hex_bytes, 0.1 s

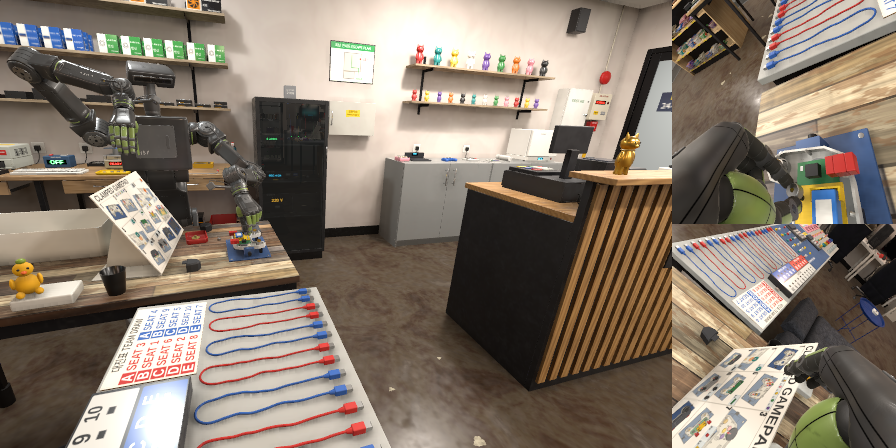R -710 137 1132, 0 100 0, 41 0 -91, 96, tips 15 -12 123, 21 106 124, 4 106 125, -13 107 122, -28 104 102. L -320 423 1119, 0 100 1, -71 0 70, 1, tips 15 -36 124, 16 -60 126, 7 -44 65, -10 -42 58, -21 -41 53. Base. Camera 1244, 1 32 95, 100 -4 0

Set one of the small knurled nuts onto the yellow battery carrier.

8008008008008008000008008008008008008008008008008008008008008008007EB80381680A81A80FFEC8008008007F77F2804800800800800800800800800800800800800
